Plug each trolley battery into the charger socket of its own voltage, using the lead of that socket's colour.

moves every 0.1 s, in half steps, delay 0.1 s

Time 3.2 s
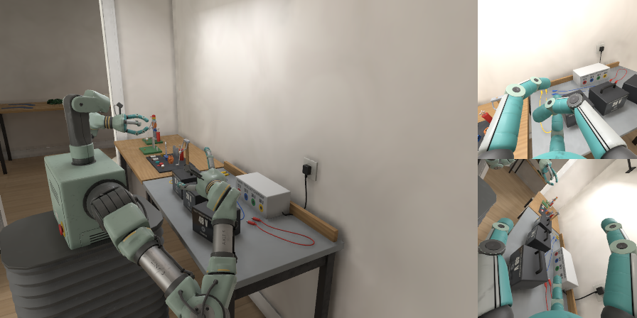C518 R472595492467507594588467534142t500418647i571541647m429541647e484638386 L385583630597507522523463410031t500472606i518489647m482489647e306640592

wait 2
L499496496
L498494494
hold
Lt500500501
hold
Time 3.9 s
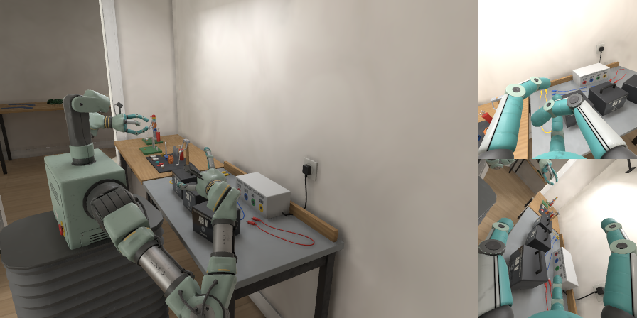C518 R472595492467507594588467534142t500418647i571541647m429541647e484638386 L385583630597507522523463410031t500472602i518489647m482489647e306640592

hold
Rt500505500i493496501m507496501
Rt500521505i478487505m522487505
Rt500541507i472484506m528484506 L497498499
Rt500542504i472484503m528484503
Rt500545496i472484499m528484499
Rt500546485i476486497m524486497
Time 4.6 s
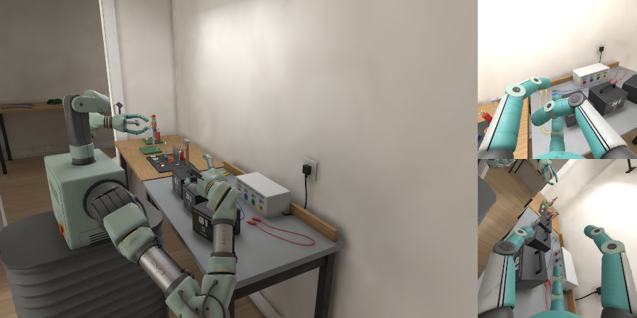C518 R472595492467507594588467534084t500454653i545526652m455526652e484638386 L385583630597507522523463410031t500472602i518489647m482489647e306640592

Rt500543478i481489495m519489495
Rt500538468
Rt500530467
Rt500520475
Rt500511485
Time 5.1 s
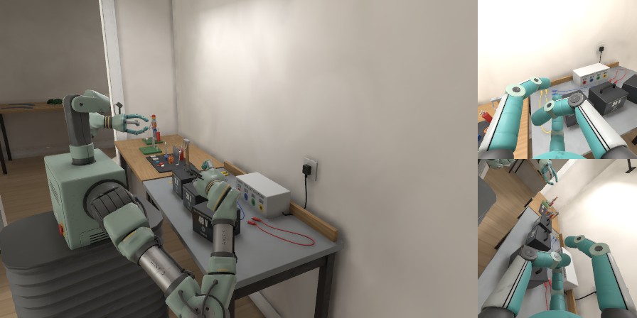C518 R472595492467507594588467534026t500518619i519511647m481511647e484638386 L385583630597507522523463410031t500472602i518489647m482489647e306640592

Rt500503492
hold
Rt500500497
Rt500500497
hold
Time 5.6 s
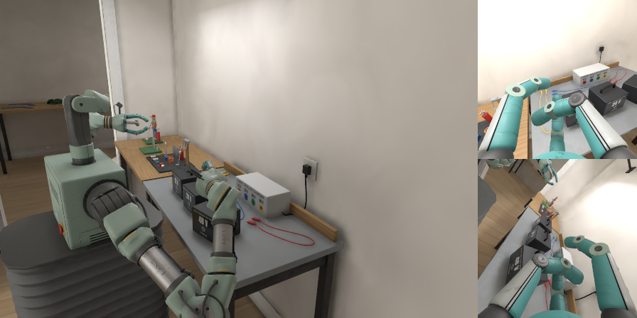C518 R472595492467507594588467534032t500528602i519511647m481511647e484638386 L385583630597507522523463410031t500472602i518489647m482489647e306640592

R499496496
hold
R496496495t500500501
hold
hold
R499498498t500500501
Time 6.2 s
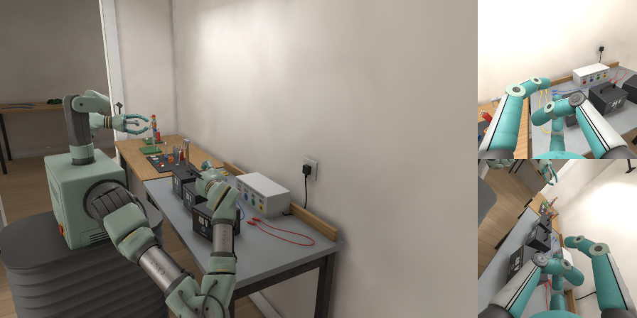C518 R472594492467507594588467534032t500528601i519511647m481511647e484638385 L385583630597507522523463410031t500472602i518489647m482489647e306640592

hold
hold
R510502503496504499500
R520508510489510498500
R539518520480520497500
R556526531473528495500
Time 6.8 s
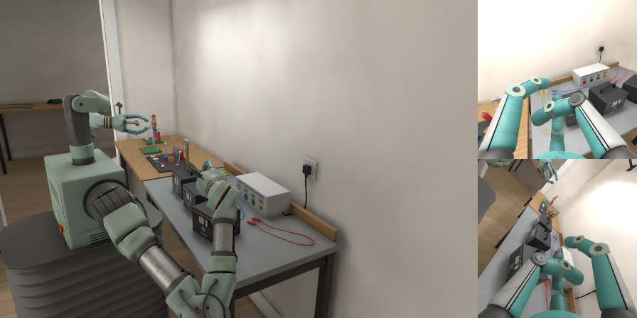C518 R473595492468509594589467533032t500529602i519511647m481511647e484637385 L385583630597507522523463410031t500472602i518489647m482489647e306640592

R566534538466532495500
R573536540464536494500
R578538541461538492500
R580538542461540492500
R580536542461540492500
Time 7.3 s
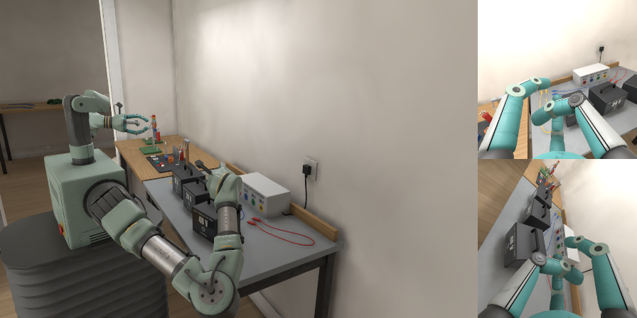C518 R485602500488530595593470522032t500528602i519511647m481511647e490621384 L385583630597507522523463410031t500472602i518489647m482489647e306640592

R581536544461540492500
R579534544461540492500
R577536545461538492500
R576536547461538492500
R572538549459538493500
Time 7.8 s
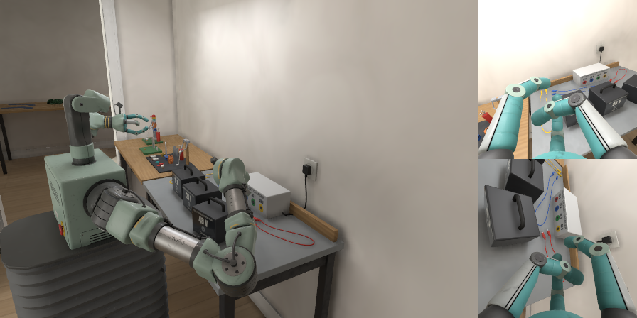C518 R502611508512554584595469506032t500529602i519511647m481511647e501616399 L385583630597507522523463410031t500472602i518489647m482489647e306640592

R565538551459538493500
R557540554461538492500
R548542557461538492500
R538546561461538492500
R529548564461538492500e515440634
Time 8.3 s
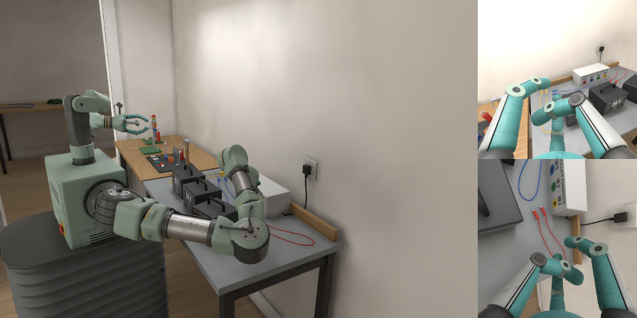C518 R515620518533572561593465491032t500529602i519511647m481511647e508609420 L385583630597507522523463410031t500472602i518489647m482489647e306640592

R520552569461538492500e508428637 Le500502500
R511554573461538492500e496420646
R503556575459538493500e484418654
R496558578459538491500e469422666
R490560580461538491500e453428673
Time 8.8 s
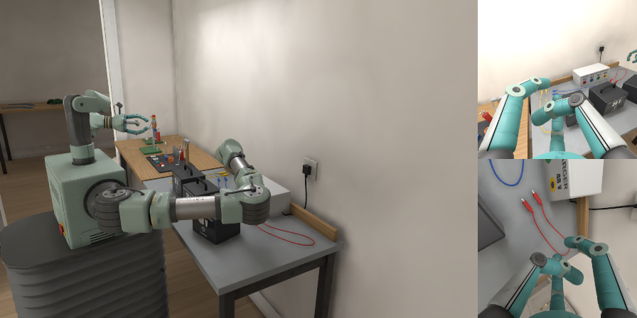C518 R519631531547583530588457479032t500528602i519511647m481511647e510595447 L385583630597507522523463410031t500472602i518489647m482489647e306640592

R484562580461538491500e436440679
R484562580461538492500e419456681
R484564576461536492500e405478682
R488564570463534492500e397508672
R493570560472528493500e409538638
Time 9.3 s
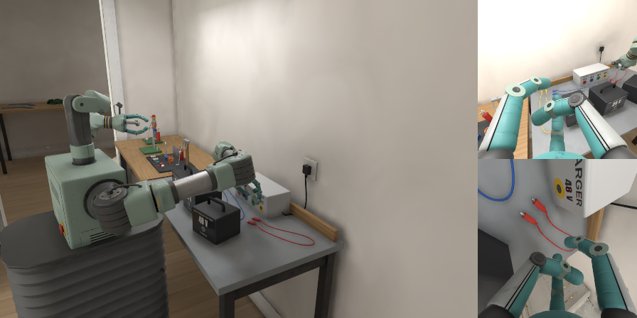C518 R517643546555584494579446471032t500529602i519511647m481511647e498584481 L385583630597507522523463410031t500472602i518489647m482489647e306640592

R499574547483518495500e429558606
R505572532
R509564520497504499500
R507544508
hold
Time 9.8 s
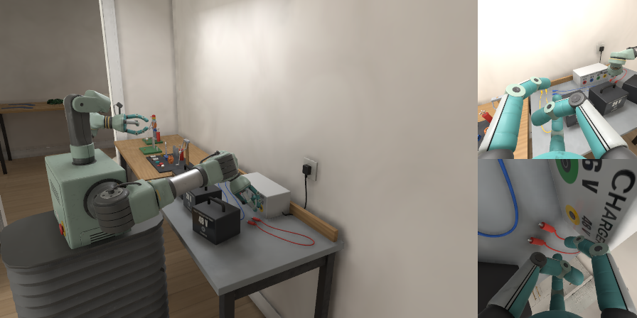C518 R517657555555580476574440469032t500529602i519511647m481511647e485592500 L385583630597507522523463410031t500472602i518489647m482489647e306640592

hold
hold
hold
R499498498
hold
hold
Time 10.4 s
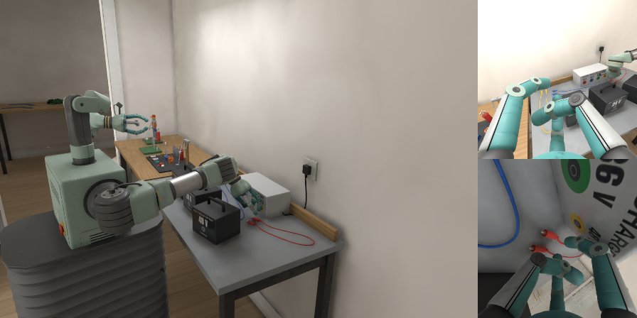C518 R518661556555580476573440469032t500529602i519511647m481511647e485595501 L385583630597507522523463410031t500472602i518489647m482489647e306640592

Ri511506500m489506500
Ri519511501m481511501
Ri521512502m479512502
Ri523513501m479512500
Ri526514500m482511498
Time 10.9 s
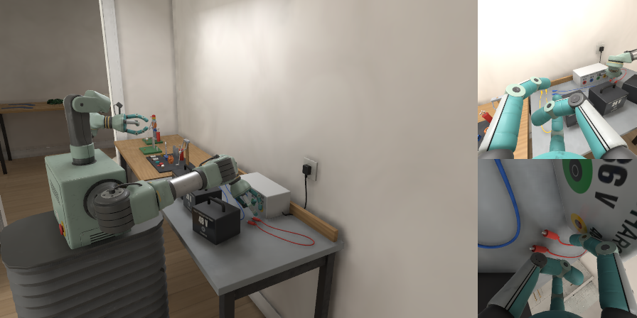C518 R517661556555580476574440468050t500528602i527516647m466519648e485595501 L385583630597507522523463410031t500472602i518489647m482489647e306640592

Ri528515500
Ri528515499m493504499
Ri529514498
Ri529513497
Ri528512497
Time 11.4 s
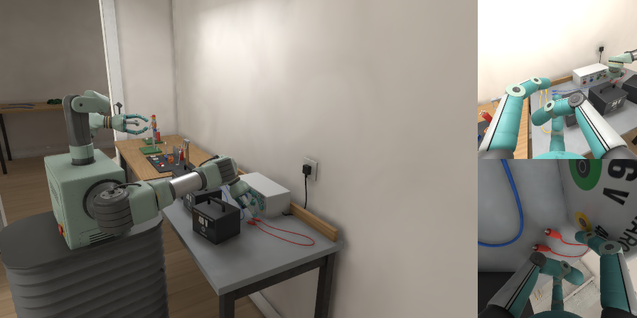C518 R516661555554580475574440468070t500529602i535521650m449530647e485595501 L385583630597507522523463410031t500472602i518489647m482489647e306640592

hold
Ri527510497
Ri526509497
Ri525508497
Ri524511497
Ri529514497
Ri529515497
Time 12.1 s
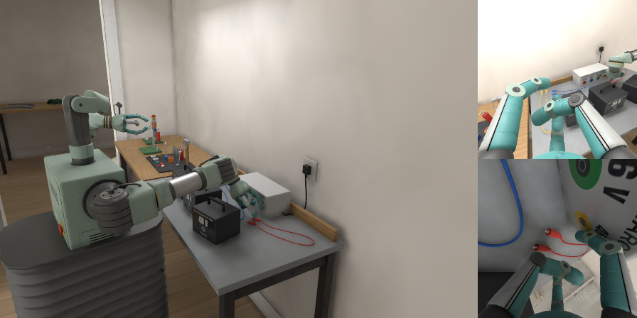C518 R516661555555580476573440468070t500529602i536521650m448530647e485595501 L385583630597507522523463410031t500472602i518489647m482489647e306640592

hold
Ri529514496
Ri530514496
Ri530513496
hold
Ri531512495
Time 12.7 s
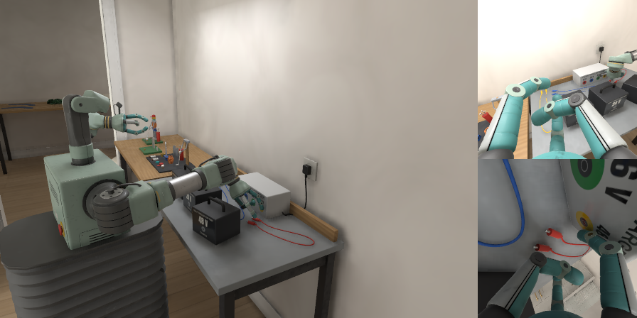C518 R516662555554580475574440468073t500529602i538523651m448530647e485595501 L385583630597507522523463410031t500472602i518489647m482489647e306640592

hold
Ri531511495
Ri531510495
Ri530510495
Ri529509495
Ri527509495
R512492509i526508495
R509502514i524508495
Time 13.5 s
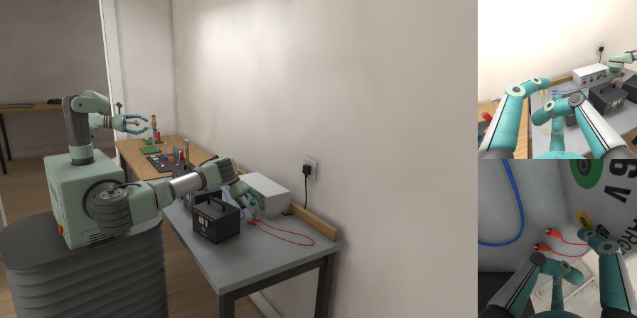C518 R516661555555580476573440468073t500529602i539523652m448530647e485595501 L385583630597507522523463410031t500472602i518489647m482489647e306640592

R505512521499500498500
R504524524
R505532521i531508496
R508538516i537501496
R510540511i539497496
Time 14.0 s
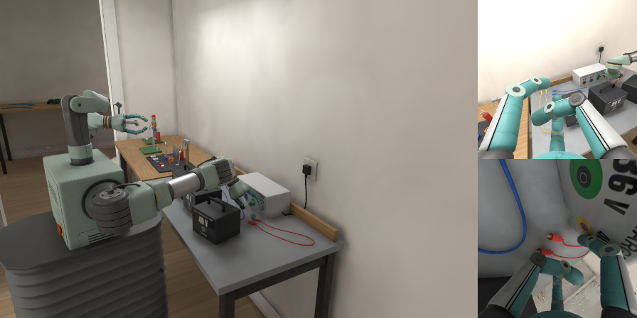C518 R515663557556579476572439465072t500529602i531529650m448530647e483598503 L385582630597507522523463410031t500472602i518489647m482489647e306640592

R513532508i539497496
Ri539497495 L506498500
hold
Ri539498495
hold
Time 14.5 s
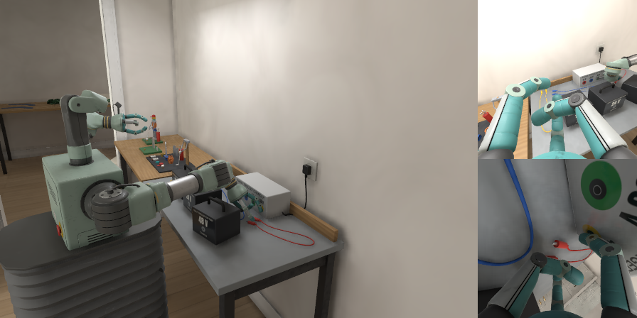C518 R515667558557579477570438464073t500529602i535529651m448530647e482601504 L384582629597507522523463410031t500472602i518489647m482489647e306640592

Ri539498494
R518510504
R518496504
R518478504
R517462505i538497494
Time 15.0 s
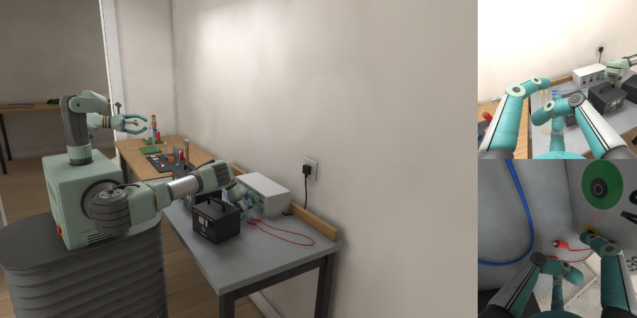C518 R514667558557579477570438464074t500528602i537529651m448530647e482600504 L384582629597507522523463410031t500472602i518489647m482489647e306640592

R515452507494496506500i538498493
R514454510i538498493
Ri535503494
Ri531512496
Ri524523497
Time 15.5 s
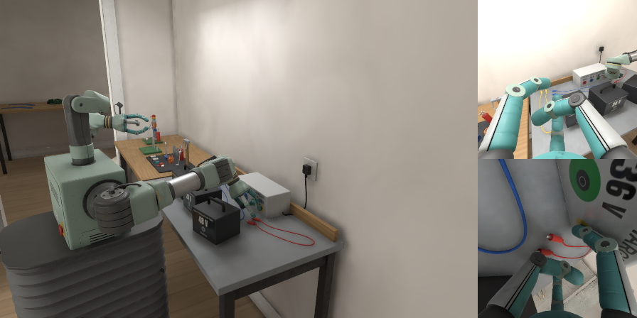C518 R516662557554580475573440466071t500529602i541510651m448530647e482596504 L385583630597507522523463410031t500472602i518489647m482489647e306640592

Ri518533497
Ri516535497
Ri504524495m509495500
R516484498i506512495m522487500
Ri491497495m520488501
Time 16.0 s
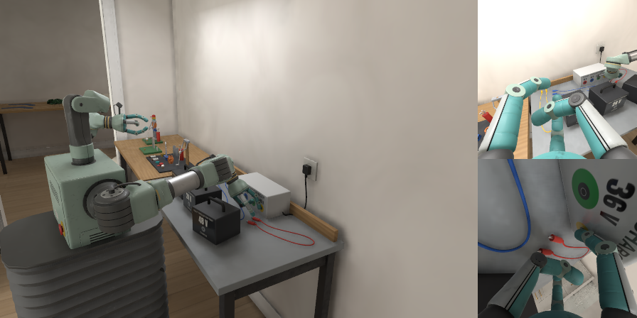C518 R514662559554580475574441469069t500529602i535520652m450529647e481596505 L385583630597507522523463410031t500472602i518489647m482489647e306640592

Ri482488495m518489501
Ri483490497m517490499
Ri487492498
Ri493495498m509495499
hold
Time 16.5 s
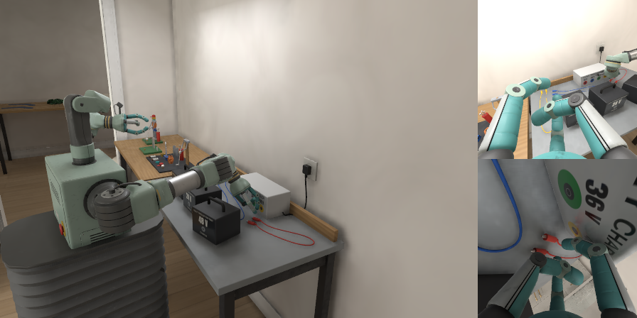C518 R517660559555580476573440468030t500528602i513507645m478513647e482595504 L386583630597507522523463410031t500472602i518489647m482489647e306640592

hold
hold
hold
hold
hold
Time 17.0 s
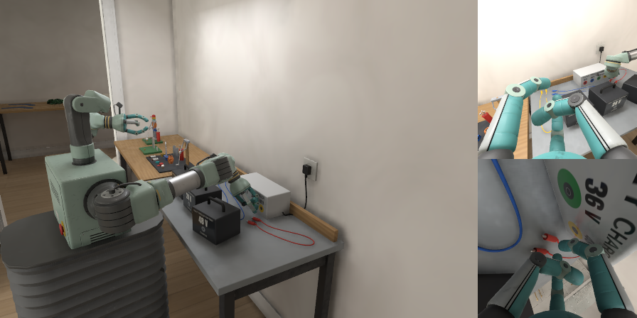C518 R517660559555580475573440467025t500529602i510505643m482510647e482595504 L385583630597507522523463410031t500472602i518489647m482489647e306640592

Ri497499500
Ri505504502
Ri508505503
Ri509505503
hold
Ri503502501
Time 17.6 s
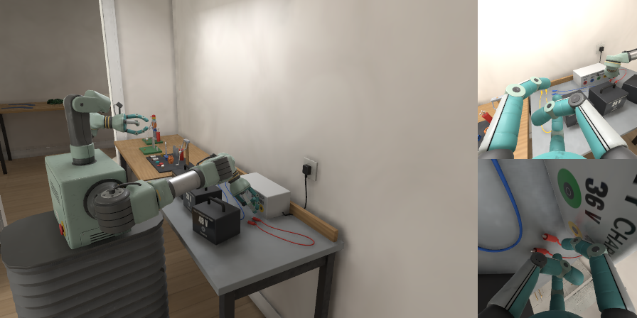C518 R517660559555580475573440467029t500529602i515509646m482510647e482595504 L385583630597507522523463410031t500472602i518489647m482489647e306640592

Ri501501500
hold
hold
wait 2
R500512489500498500500
R500524483500496500500
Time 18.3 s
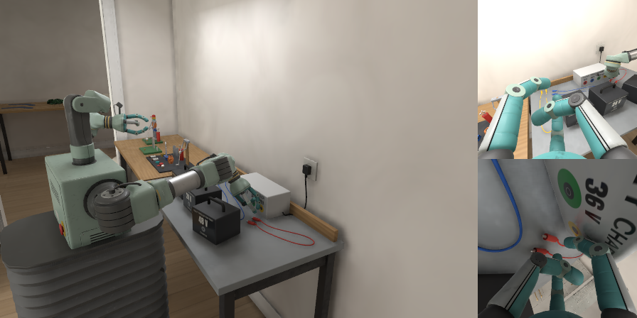C518 R517660559555580475573440467031t500529602i518510647m482510647e482595504 L385583630597507522523463410031t500472602i518489647m482489647e306640592

R502538480500494500500
R500540483
R500538487
R499534492
R500524494
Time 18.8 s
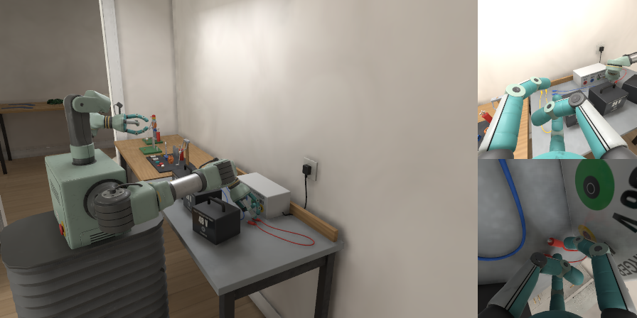C518 R517666556556580477574440470031t500528602i518510647m482510647e484598502 L385583630597507522523463410031t500472602i518489647m482489647e306640592

hold
hold
hold
R499498496
hold
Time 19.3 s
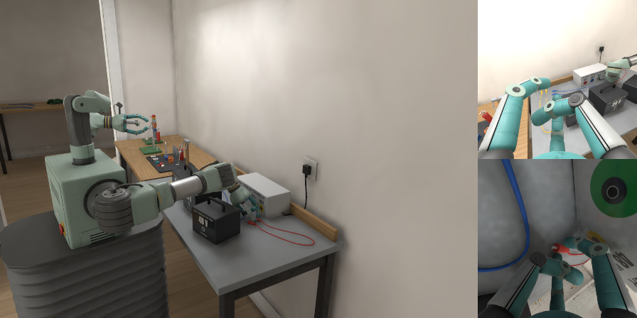C518 R517670556556580477574440470031t500529602i518510647m482510647e484601502 L385583630597507522523463410031t500472602i518489647m482489647e306640592

Ri491495500m508496500
Ri477487486m522487487
Ri477487485m523487485
Ri478487484m522487484
Ri477492483m524491483
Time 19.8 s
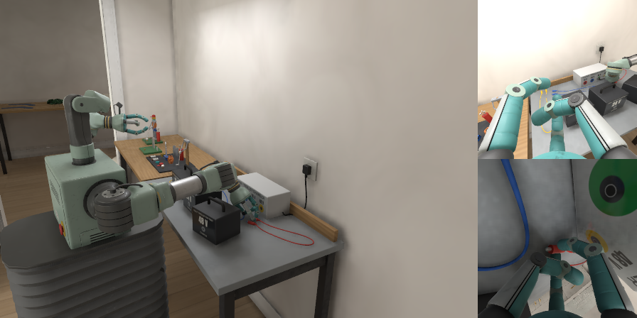C518 R517669556556580477574440469019t500529602i511501642m488503644e484600502 L385583630597507522523463410031t500472602i518489647m482489647e306640592

Ri475496482m525494483
Ri475498483m526496483
hold
Rm525496484
hold
hold
